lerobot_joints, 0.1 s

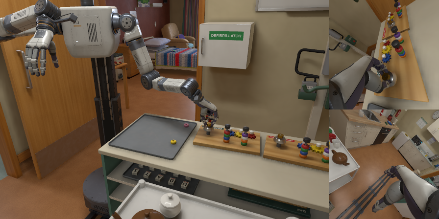R joints 88 13 -76 86 -128 90 -112, 624 20 448, 0 0 -100, 100 0 0, 96, tips 15 -12 123, 21 106 124, 4 106 125, -13 107 122, -28 104 102. L joints 4 18 41 84 -20 -78 56, 345 658 87, 0 -1 -100, 12 -99 1, 19, tips 15 -30 124, 24 -63 125, 6 -64 125, -10 -40 59, -21 -40 53. Torso joints 914. Base. Camera 1474 485 640, -92 -5 -39, -4 100 -2
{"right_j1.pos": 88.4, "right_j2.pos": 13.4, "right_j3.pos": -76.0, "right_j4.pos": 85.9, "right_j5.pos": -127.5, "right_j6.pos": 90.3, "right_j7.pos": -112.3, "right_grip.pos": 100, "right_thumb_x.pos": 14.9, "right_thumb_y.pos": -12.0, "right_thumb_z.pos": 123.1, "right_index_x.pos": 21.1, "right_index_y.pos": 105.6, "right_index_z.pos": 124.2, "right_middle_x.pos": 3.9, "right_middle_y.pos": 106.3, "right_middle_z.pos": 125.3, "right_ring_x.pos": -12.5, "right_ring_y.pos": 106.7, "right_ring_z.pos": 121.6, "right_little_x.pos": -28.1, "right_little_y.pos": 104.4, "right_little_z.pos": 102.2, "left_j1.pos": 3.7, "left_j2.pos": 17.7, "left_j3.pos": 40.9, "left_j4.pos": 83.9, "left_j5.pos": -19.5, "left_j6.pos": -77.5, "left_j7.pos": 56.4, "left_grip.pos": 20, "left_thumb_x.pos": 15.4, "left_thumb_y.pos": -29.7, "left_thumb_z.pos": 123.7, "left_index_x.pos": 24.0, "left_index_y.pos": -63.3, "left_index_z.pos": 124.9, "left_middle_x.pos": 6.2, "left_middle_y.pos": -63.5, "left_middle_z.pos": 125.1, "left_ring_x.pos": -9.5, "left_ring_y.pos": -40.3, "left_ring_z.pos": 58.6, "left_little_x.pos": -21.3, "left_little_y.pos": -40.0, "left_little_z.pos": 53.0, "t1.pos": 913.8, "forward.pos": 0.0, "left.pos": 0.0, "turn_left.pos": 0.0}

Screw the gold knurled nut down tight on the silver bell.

{"right_j1.pos": 88.3, "right_j2.pos": 13.3, "right_j3.pos": -76.1, "right_j4.pos": 85.8, "right_j5.pos": -127.6, "right_j6.pos": 90.2, "right_j7.pos": -112.3, "right_grip.pos": 100, "right_thumb_x.pos": 14.9, "right_thumb_y.pos": -12.0, "right_thumb_z.pos": 123.1, "right_index_x.pos": 21.1, "right_index_y.pos": 105.6, "right_index_z.pos": 124.3, "right_middle_x.pos": 3.9, "right_middle_y.pos": 106.3, "right_middle_z.pos": 125.3, "right_ring_x.pos": -12.6, "right_ring_y.pos": 106.7, "right_ring_z.pos": 121.6, "right_little_x.pos": -28.1, "right_little_y.pos": 104.4, "right_little_z.pos": 102.2, "left_j1.pos": -7.4, "left_j2.pos": 22.1, "left_j3.pos": 40.4, "left_j4.pos": 88.0, "left_j5.pos": 2.2, "left_j6.pos": -65.0, "left_j7.pos": 34.5, "left_grip.pos": 4, "left_thumb_x.pos": 15.4, "left_thumb_y.pos": -39.7, "left_thumb_z.pos": 120.7, "left_index_x.pos": 22.9, "left_index_y.pos": -58.3, "left_index_z.pos": 123.9, "left_middle_x.pos": 6.1, "left_middle_y.pos": -58.9, "left_middle_z.pos": 123.2, "left_ring_x.pos": -9.6, "left_ring_y.pos": -41.0, "left_ring_z.pos": 57.3, "left_little_x.pos": -21.1, "left_little_y.pos": -40.6, "left_little_z.pos": 52.4, "t1.pos": 914.4, "forward.pos": 0.0, "left.pos": 0.0, "turn_left.pos": 0.0}
